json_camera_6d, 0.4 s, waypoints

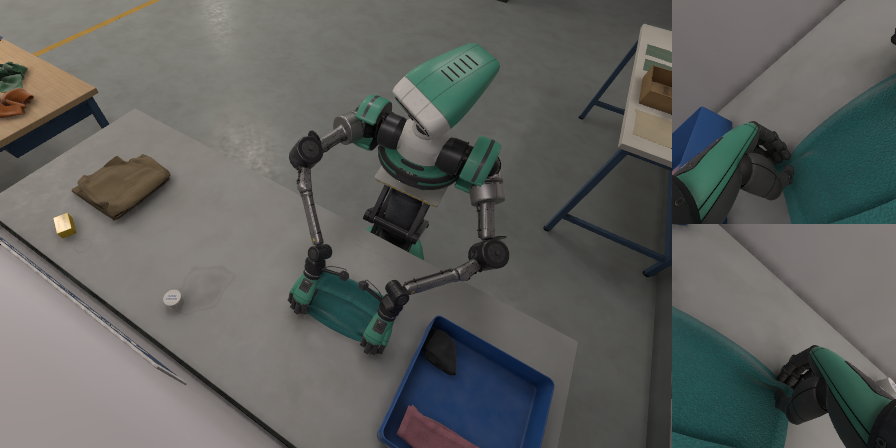R -99 281 1194, -5 57 82, -50 70 -51, 12, tips 16 39 121, 21 65 124, 4 67 124, -13 67 122, -28 69 109. L 111 380 1138, -3 55 84, 50 -72 49, 11, tips 17 -39 120, 21 -63 124, 4 -67 124, -13 -66 122, -28 -68 109. Base. Camera 1161, 5 -57 -82
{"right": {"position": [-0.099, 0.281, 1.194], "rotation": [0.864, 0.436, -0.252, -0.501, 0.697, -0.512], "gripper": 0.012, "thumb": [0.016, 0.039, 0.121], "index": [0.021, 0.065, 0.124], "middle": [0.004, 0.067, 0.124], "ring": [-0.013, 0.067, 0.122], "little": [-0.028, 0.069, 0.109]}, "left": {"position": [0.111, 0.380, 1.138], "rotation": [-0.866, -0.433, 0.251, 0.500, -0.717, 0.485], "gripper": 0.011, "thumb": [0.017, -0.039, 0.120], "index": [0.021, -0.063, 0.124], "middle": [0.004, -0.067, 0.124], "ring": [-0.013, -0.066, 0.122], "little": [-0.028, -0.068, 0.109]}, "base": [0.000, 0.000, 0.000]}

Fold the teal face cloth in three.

{"right": {"position": [-0.096, 0.278, 1.201], "rotation": [0.864, 0.437, -0.250, -0.502, 0.702, -0.506], "gripper": 0.000, "thumb": [0.016, 0.045, 0.120], "index": [0.021, 0.059, 0.123], "middle": [0.004, 0.062, 0.124], "ring": [-0.013, 0.062, 0.122], "little": [-0.028, 0.064, 0.109]}, "left": {"position": [0.114, 0.378, 1.142], "rotation": [-0.866, -0.433, 0.251, 0.500, -0.717, 0.485], "gripper": 0.000, "thumb": [0.017, -0.044, 0.120], "index": [0.021, -0.056, 0.123], "middle": [0.004, -0.061, 0.124], "ring": [-0.013, -0.061, 0.122], "little": [-0.028, -0.062, 0.109]}, "base": [0.000, 0.000, 0.000]}
